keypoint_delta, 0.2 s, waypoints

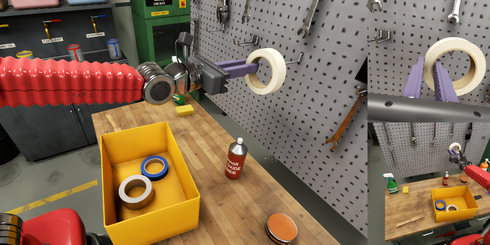R 177 224 531, 89 5 45, 45 0 -89, 19. Camera 687, 0 62 79, 100 0 0

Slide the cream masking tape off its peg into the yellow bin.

R470520490509500483492500516
